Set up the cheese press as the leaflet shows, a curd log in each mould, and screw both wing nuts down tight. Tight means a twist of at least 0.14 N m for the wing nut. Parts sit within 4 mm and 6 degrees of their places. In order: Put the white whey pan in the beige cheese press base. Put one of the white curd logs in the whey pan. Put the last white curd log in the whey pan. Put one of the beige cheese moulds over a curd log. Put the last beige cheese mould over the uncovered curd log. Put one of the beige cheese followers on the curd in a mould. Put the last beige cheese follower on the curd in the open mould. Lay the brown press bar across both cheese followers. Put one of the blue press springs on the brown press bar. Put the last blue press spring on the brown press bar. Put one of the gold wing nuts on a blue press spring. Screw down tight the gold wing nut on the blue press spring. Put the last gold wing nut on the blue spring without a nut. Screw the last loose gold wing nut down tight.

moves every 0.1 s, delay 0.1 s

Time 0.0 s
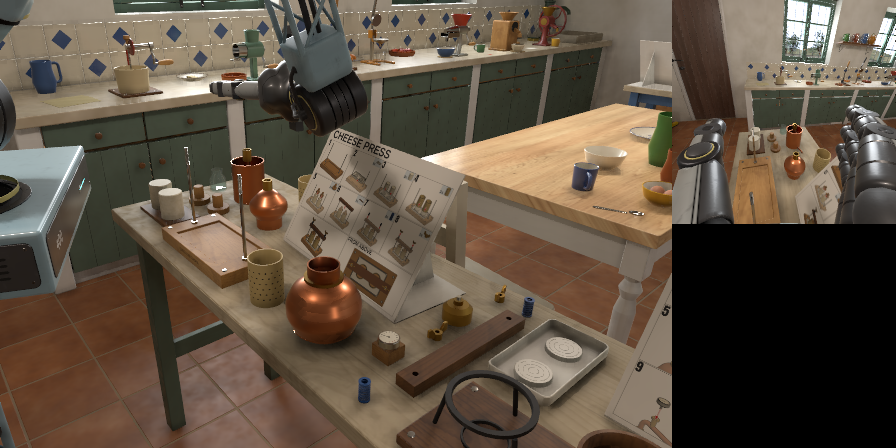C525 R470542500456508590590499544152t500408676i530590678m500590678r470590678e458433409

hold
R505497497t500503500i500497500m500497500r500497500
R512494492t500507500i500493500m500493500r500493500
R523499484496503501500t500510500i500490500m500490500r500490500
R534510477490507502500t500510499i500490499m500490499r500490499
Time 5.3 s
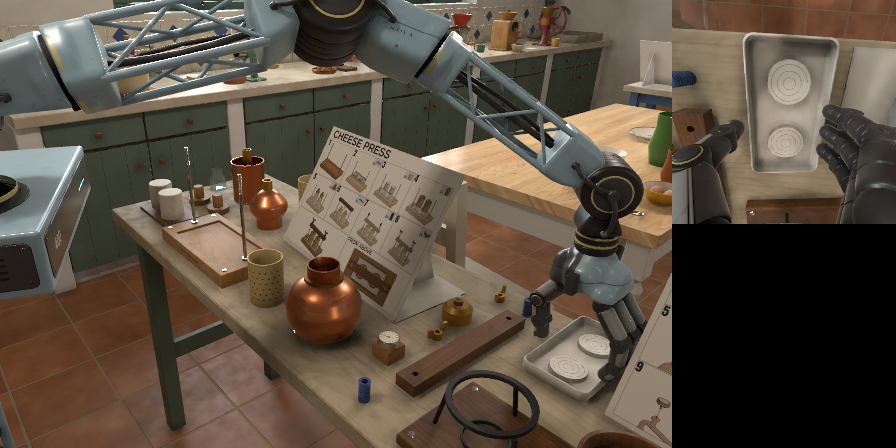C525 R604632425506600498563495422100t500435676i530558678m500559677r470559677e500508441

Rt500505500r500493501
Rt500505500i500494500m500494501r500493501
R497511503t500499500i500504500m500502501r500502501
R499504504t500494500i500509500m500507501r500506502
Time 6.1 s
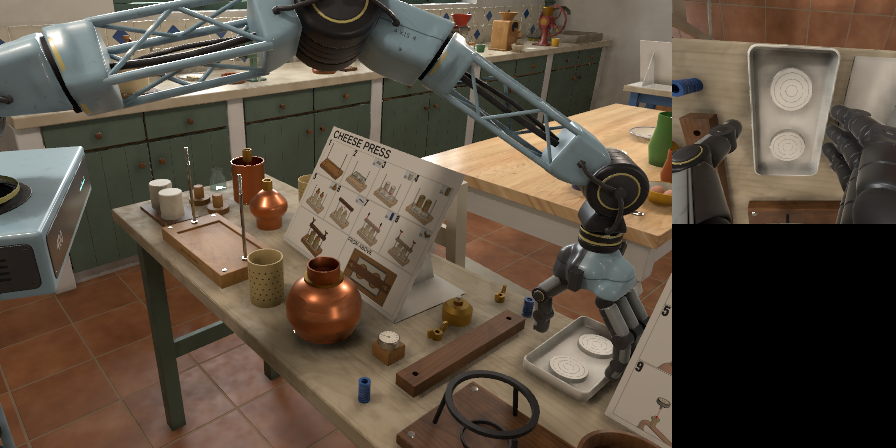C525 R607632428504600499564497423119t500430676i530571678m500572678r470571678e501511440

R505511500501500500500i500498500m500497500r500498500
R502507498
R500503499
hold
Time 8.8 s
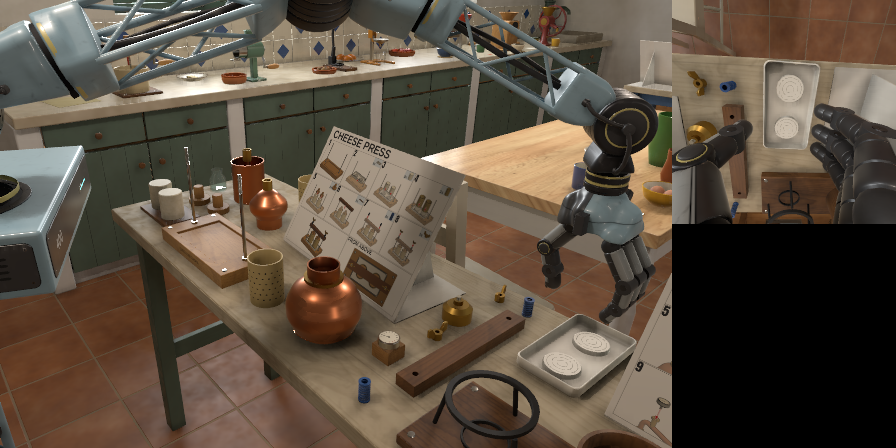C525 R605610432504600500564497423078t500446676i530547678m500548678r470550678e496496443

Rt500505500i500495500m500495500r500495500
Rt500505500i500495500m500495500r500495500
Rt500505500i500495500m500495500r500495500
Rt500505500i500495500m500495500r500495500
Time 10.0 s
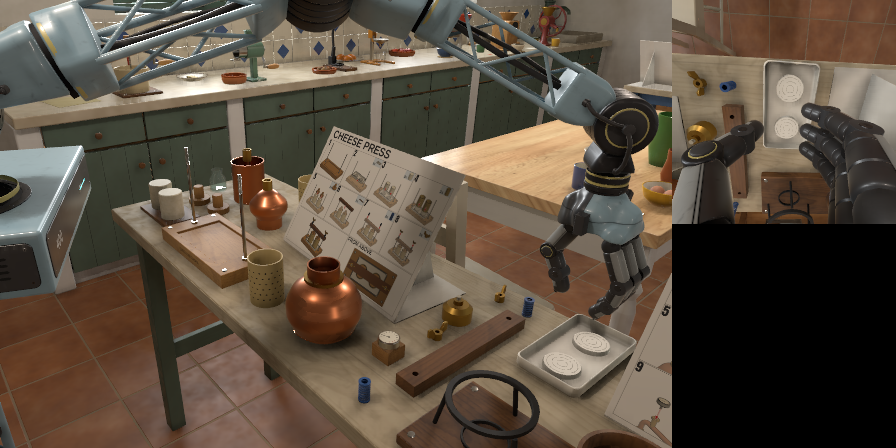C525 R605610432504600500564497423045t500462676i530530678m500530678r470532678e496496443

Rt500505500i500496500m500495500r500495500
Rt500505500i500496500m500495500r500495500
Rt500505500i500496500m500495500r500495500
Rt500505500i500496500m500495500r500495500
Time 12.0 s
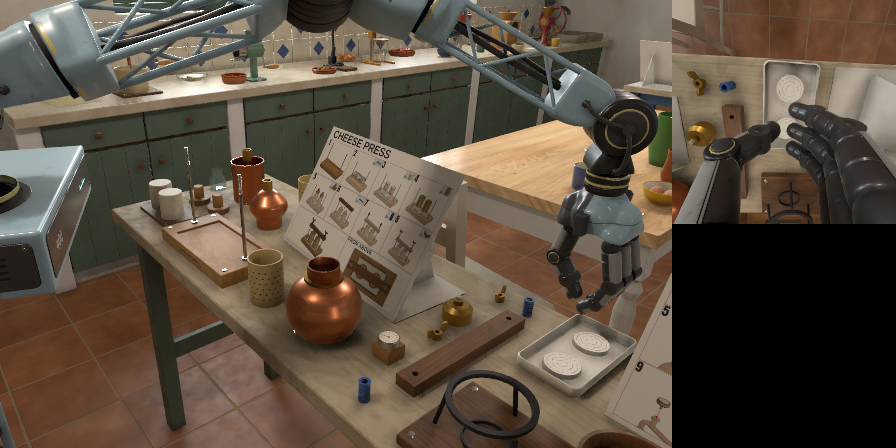C525 R605611432504600500564497423014t500480676i530518678m500518678r470518678e496496443

R500503499t500488500i500512500m500512500r500512500
R500504499t500488500i500512500m500512500r500512500
R499505499t500488500i500512500m500512500r500512500
R499505499t500487500i500512500m500512500r500512500
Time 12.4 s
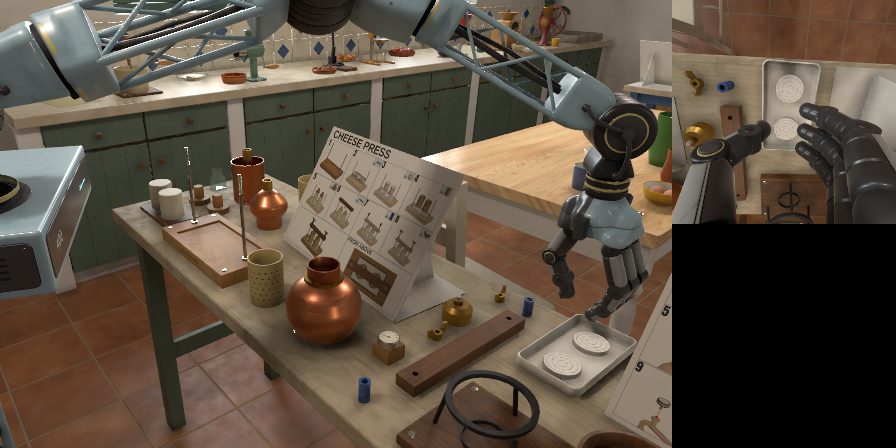C525 R605612431504600500564497423042t500467676i530532678m500532678r470532678e497497443

R500506499501501500500t500487500i500512500m500512500r500512500
R500506499t500487500i500512500m500511500r500512500
R500507498t500487500i500512500m500512500r500512500
R500507498500500501500t500487500i500512500m500512500r500511500
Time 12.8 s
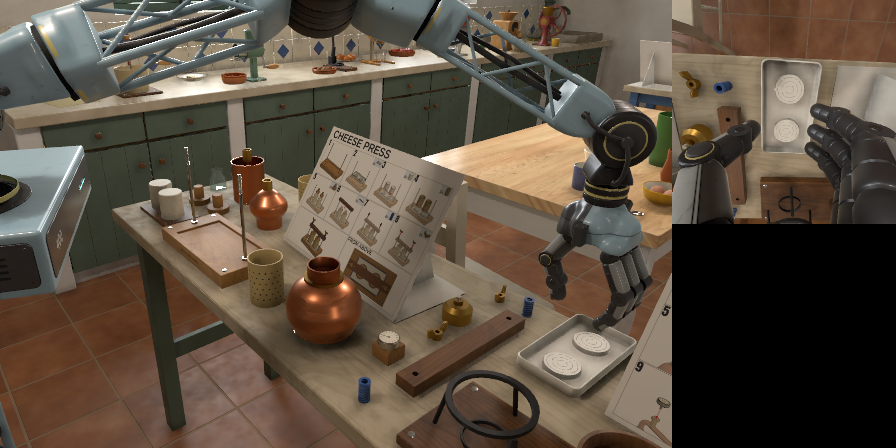C525 R605615431504600501563498422070t500453676i530546678m500546678r470546678e497499442

R500508498t500488500i500511500m500512500r500511500
R500508498t500488500i500511500m500512500r500512500
R500507498t500488500i500511500m500511500r500512500
R500507498501501500500t500487500i500512500m500511500r500512500
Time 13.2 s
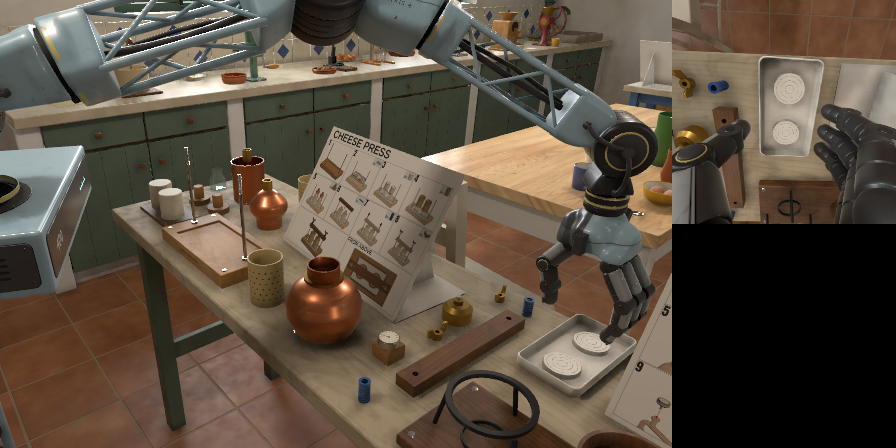C525 R605618430503600501563499422098t500439676i530560678m500560679r470560679e498501441

R500507498t500487500i500512500m500511500r500511500
R500507499
R500506500
R500505499t500497499r500502499
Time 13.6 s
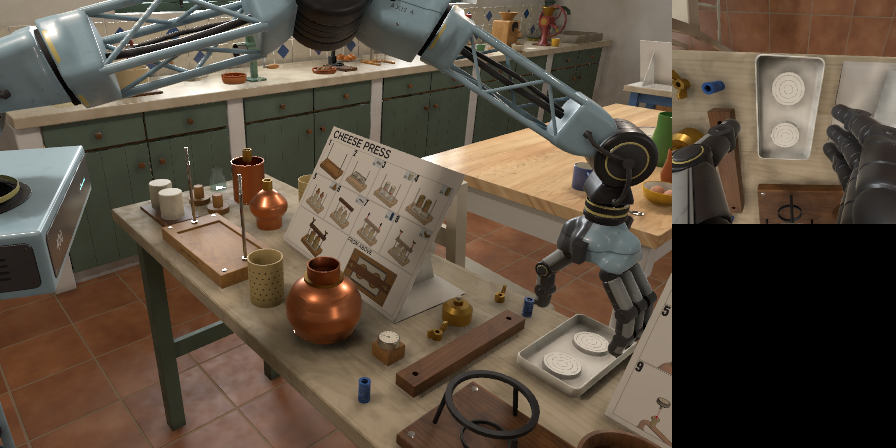C525 R605621429503600502562499422123t500426677i530573678m500572679r470572679e499503440

R500504499
R500504499
R500504500t500499500
R500504499
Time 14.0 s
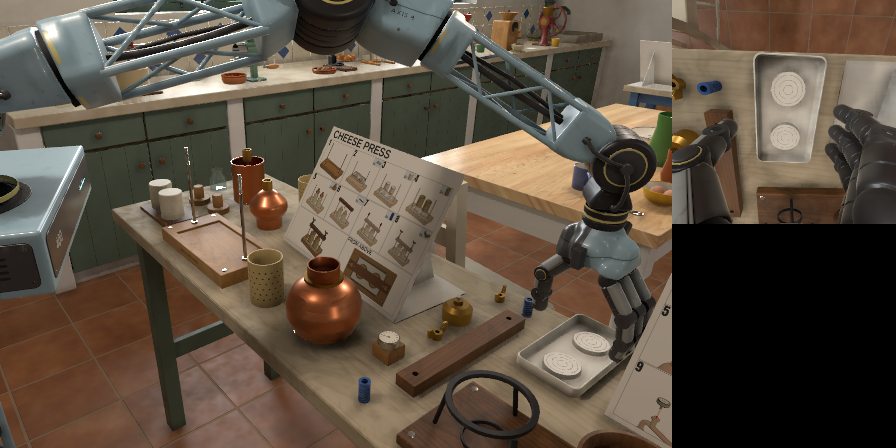C525 R605623429503600502562499422125t500424676i530573678m500573679r470573678e500504440

hold
R500502499
hold
R500502500
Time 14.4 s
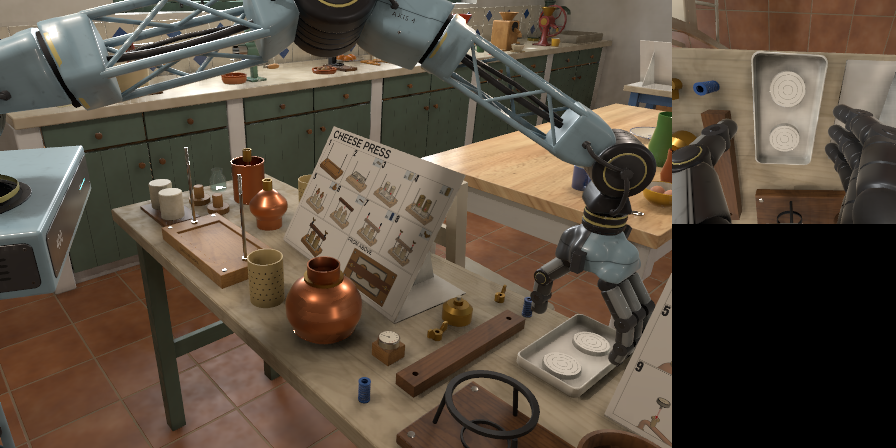C525 R605624429503600502562499422125t500424676i530573678m500573679r470574678e500504440

hold
hold
hold
R501511499501501501500t500504500i500497500m500499499r500496500
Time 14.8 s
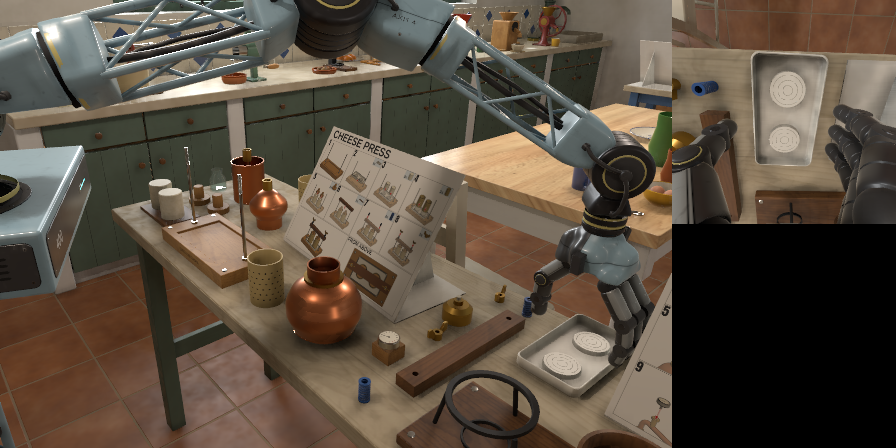C525 R605625429503600502562499422125t500424676i530573678m500573679r470574678e500505440

R501521498t500506500i500495500m500497499r500494500
R501527497m500496500
R501521499i500495500m500495500r500494500
R500512500t500502500i500495500m500495500r500494500
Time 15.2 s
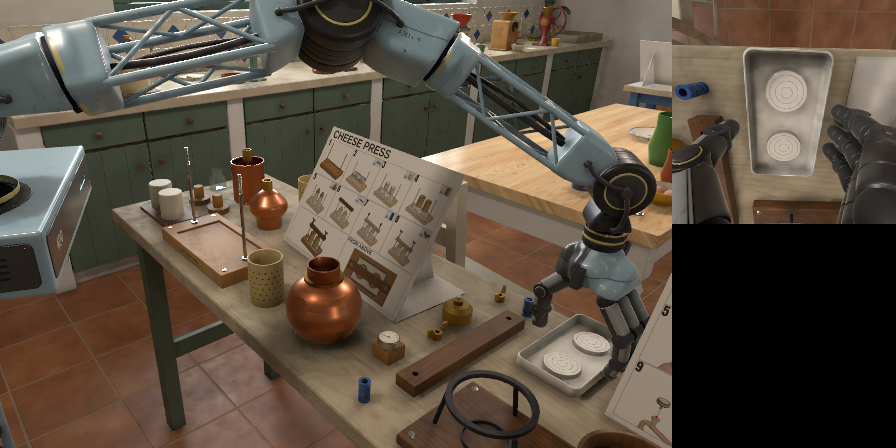C525 R606633428502600503562501421118t500429676i530569678m500570678r470568678e502512438

R500505500t500502500i500495500m500495500r500494500
Rt500503500i500495500m500495500r500499500
Rt500504500i500495500m500495500
Rt500504500i500495500m500495500
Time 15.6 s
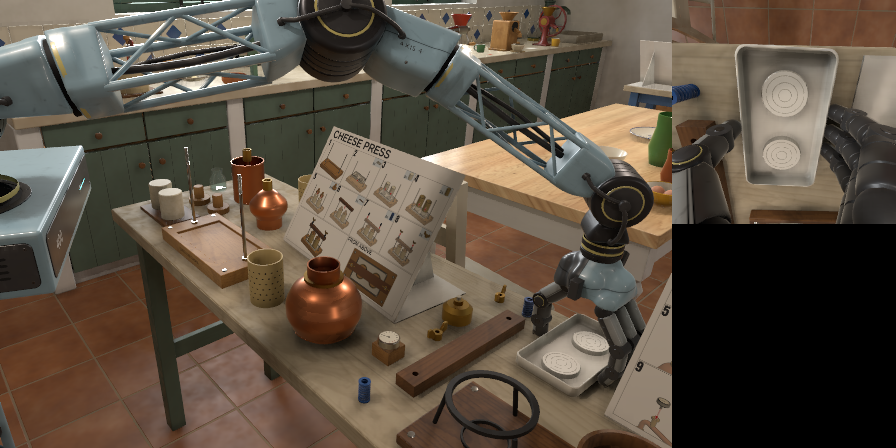C525 R606635428502600503562501421110t500431676i530563678m500564678r470564678e502513438

Rt500499500i500499500m500495500
Rt500507501i500496501r500495501
Rt500516501i500492501m500493501r500491501
R499499500t500524500i500489500m500490500r500487500
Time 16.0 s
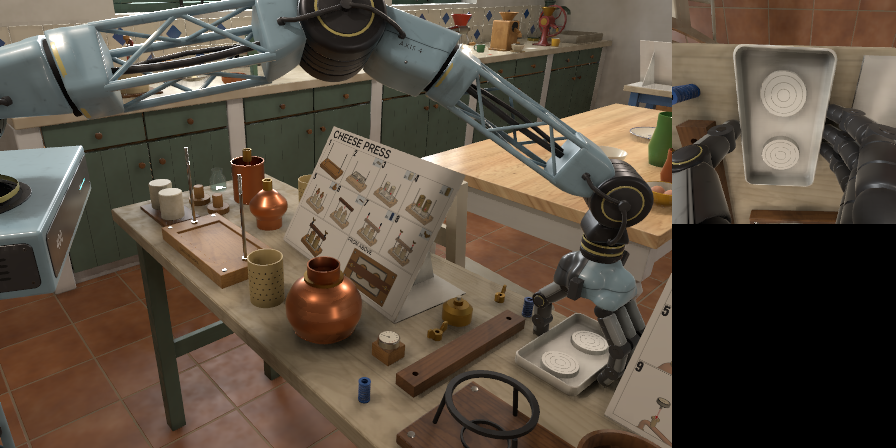C525 R605635428502600503562501421106t500432676i530561678m500561678r470562678e502512438

R497491503i500489500m500489500
R496481506t500524500i500487500m500487500r500487500
R494469509e491477511
R490463509m500487500e488470512
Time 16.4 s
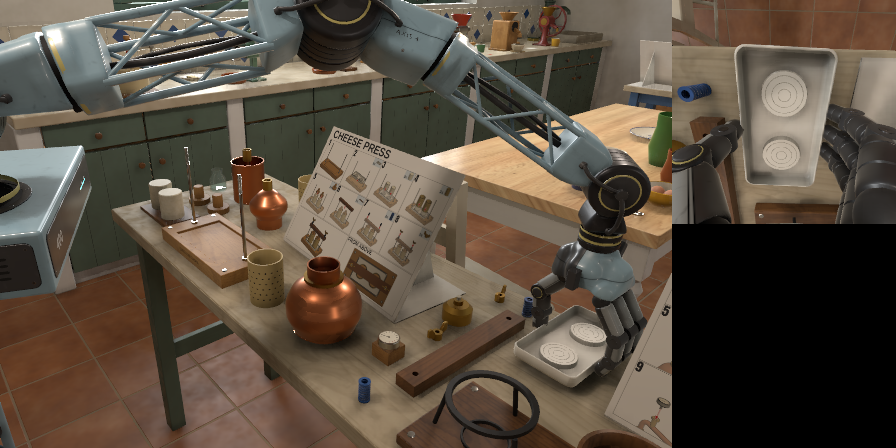C525 R604628430503600503562501421104t500434676i530561678m500561678r470561678e500506440

R478461505500499500500e483458514
R465463500500496500500
R454471496500493501500
R448478496500490501500
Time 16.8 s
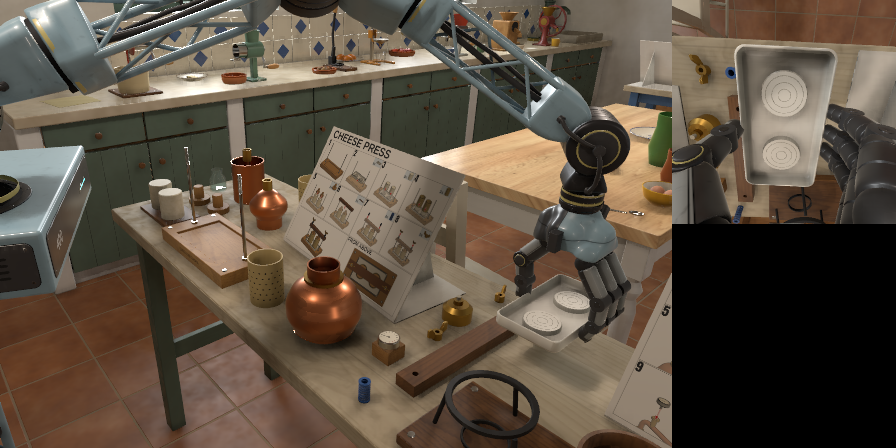C525 R593615431503600503564500423104t500433676i530561678m500561678r470561678e494491445

R445484495500488501500
R445485495499487501500
R445485495499488501500e472459501
R445485496500488502500e471461499
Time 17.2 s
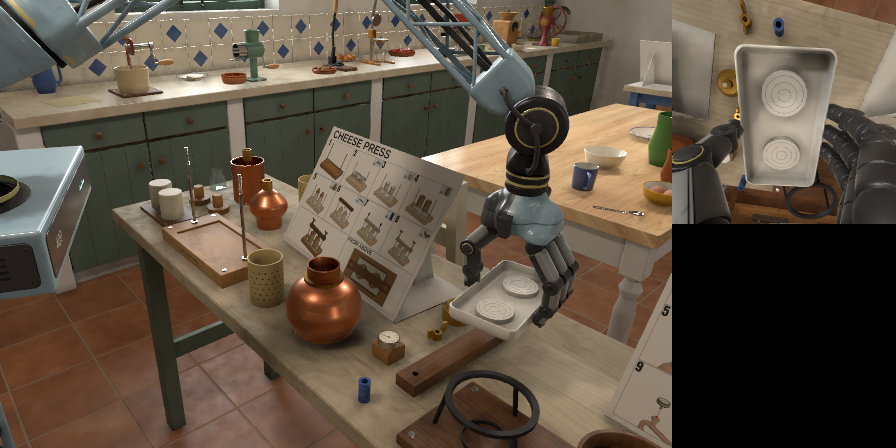C525 R570608429503600503577500436104t500433676i530561678m500561678r470561678e482470445

R444485495500488502500
R445486495500488501500
R445486495500488501500
R445485495499487502500
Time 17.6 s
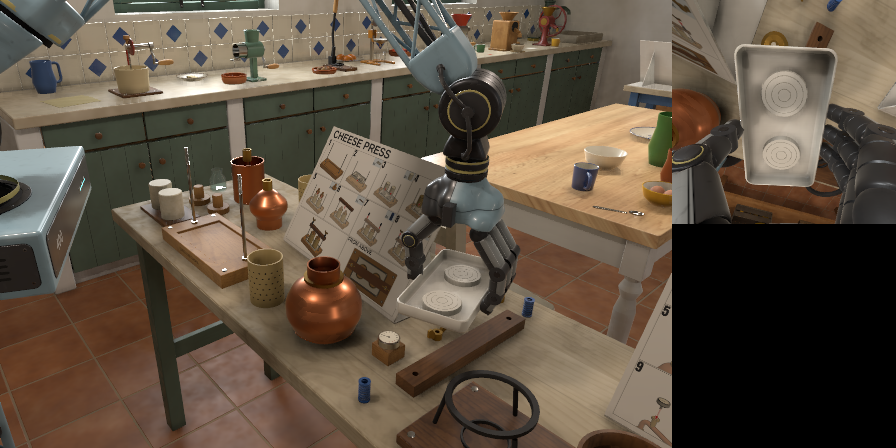C525 R544602426502600504588500452104t500433676i530561678m500561678r470561678e466448441

R445485496499487502500
R445485498500488501500
R445485502500488501500e465471491
R445485505500488501500e463473494
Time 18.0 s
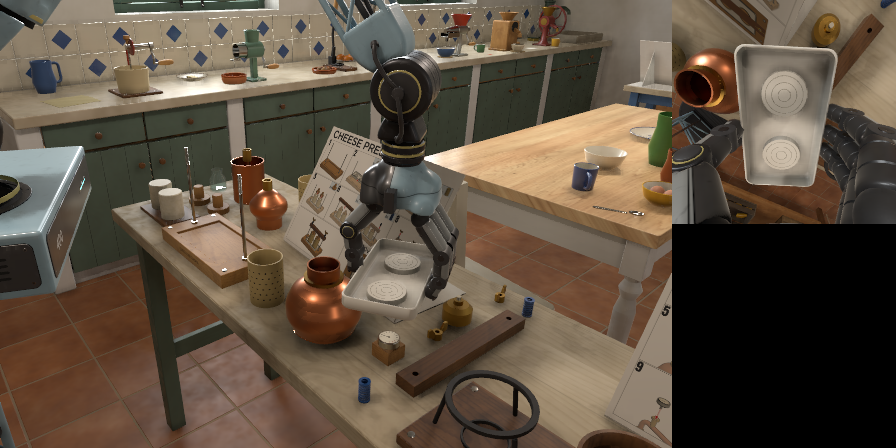C525 R524596425502600504594500466104t500433676i530561678m500561678r470561678e455438437

R446485509500488501500
R447484511500488501500
R448484514499488502500
R449484518499488502500
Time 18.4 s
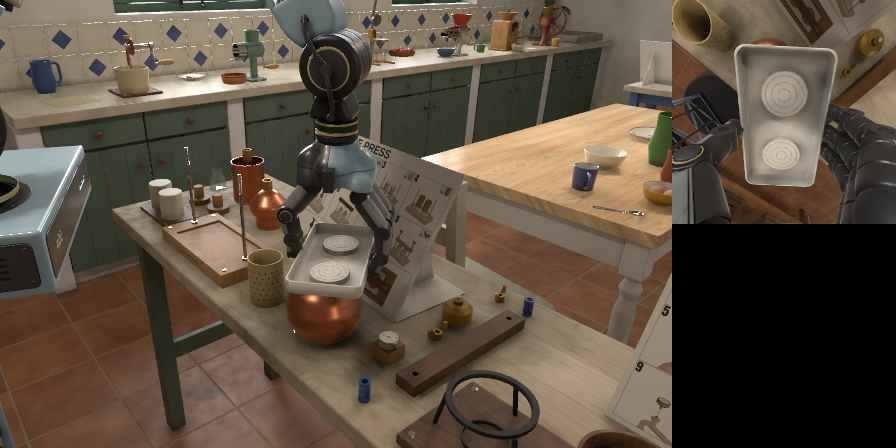C525 R498589429501600504599500486104t500433676i530561678m500561678r470561678e434424432

R451484523500488501500
R453484525500488501500
R454484528500488501500
R456485532500488501500
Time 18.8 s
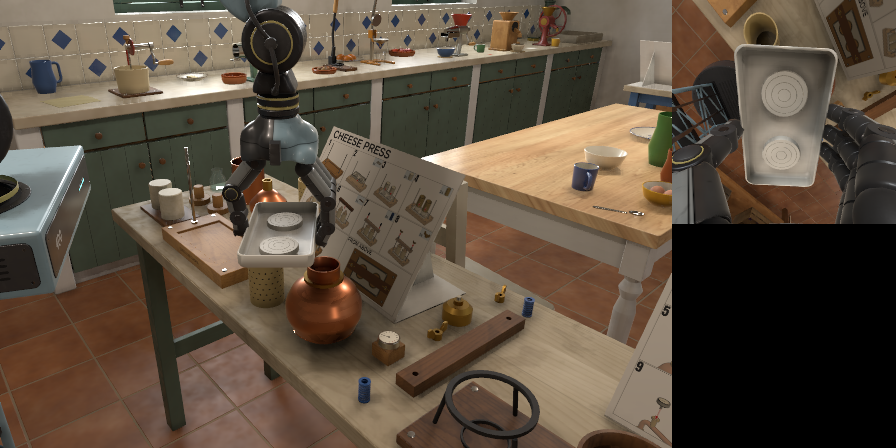C525 R480584438500600503600500501104t500433676i530561678m500561678r470561678e421418428

R459485535500488501500
R462485538500488501500
R470485543500488501500
R477485547500487501500
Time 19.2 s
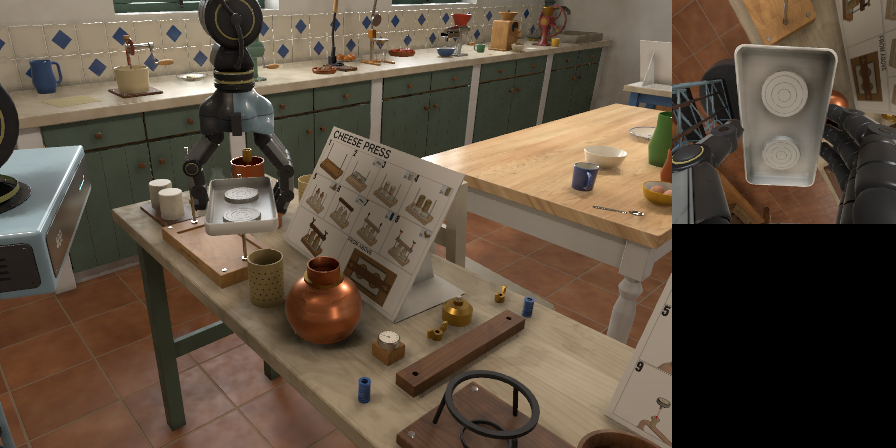C525 R462577453500600503598500519104t500433676i530561678m500561678r470561678e406413422

R474486543500488501500
R466487537500489501500
R460487533501490501500
R459487534501490501500
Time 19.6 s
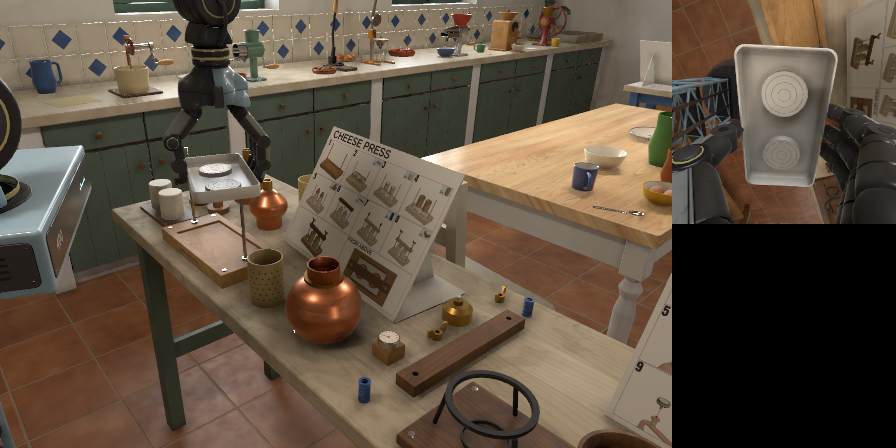C525 R447571472499600502593500537104t500433676i530561678m500561678r470561678e398412419

R462487538501489501500
R464487540500488501500
R465487542500488501500
R466490543500488501500
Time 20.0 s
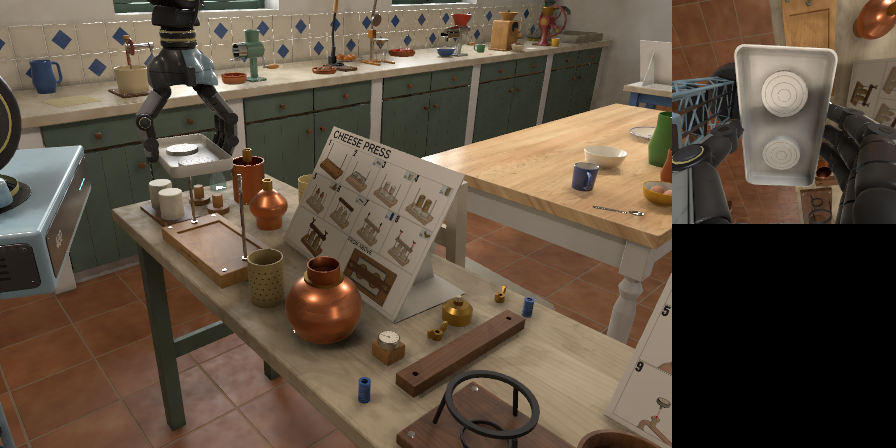C525 R431566488498600501585501553104t500433676i530561678m500561678r470561678e394411420

R466500542501489501500
R468513539501490501500e495508534
R476531530501494501500
R484545520
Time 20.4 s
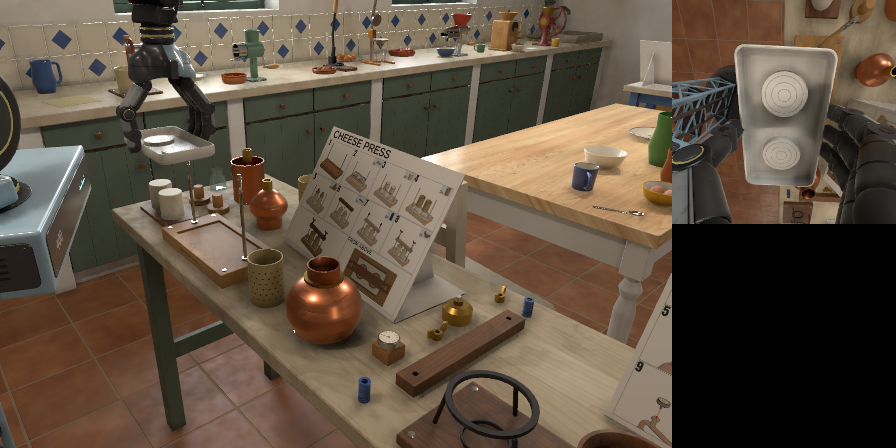C525 R417571504498600501577501564104t500433676i530561678m500561678r470561678e392414433

R493553509
R498556502501500500500
R501557498
R502556499
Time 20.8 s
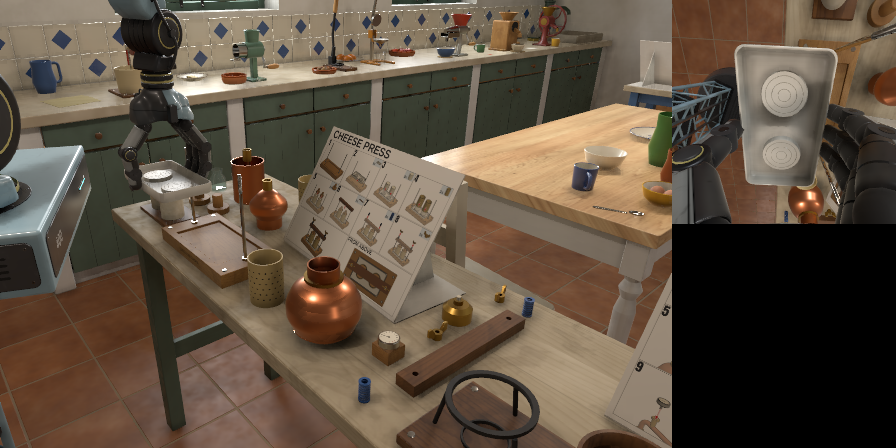C525 R415594507498600501577501564104t500433676i530561678m500561678r470561678e396424455

R507553503
R512550507
R521540515
R529529521
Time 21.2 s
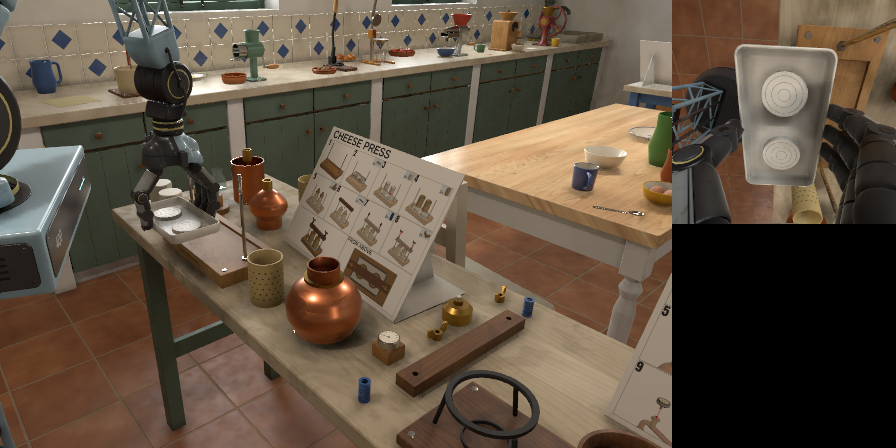C525 R419615511497600501577501564104t500433676i530561678m500561678r470561678e405437474

R534520525
R533516524
R527512520
R518508513
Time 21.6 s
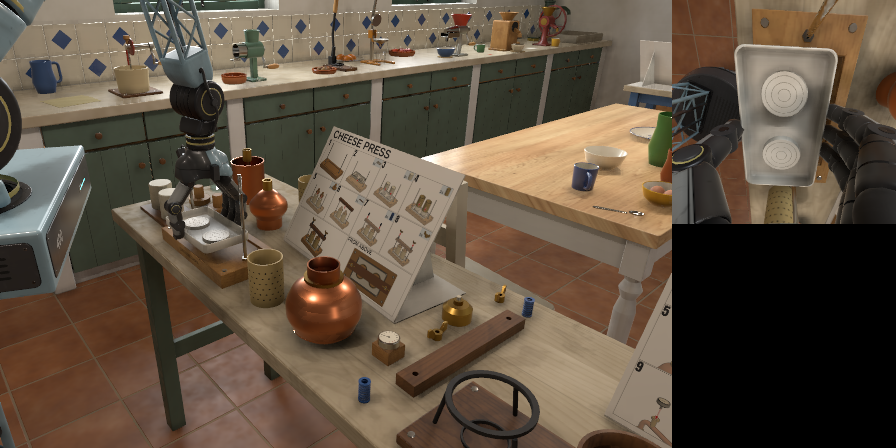C525 R432622521497600501577501564104t500433676i530561678m500561678r470561678e414446482

R509503507
hold
hold
hold
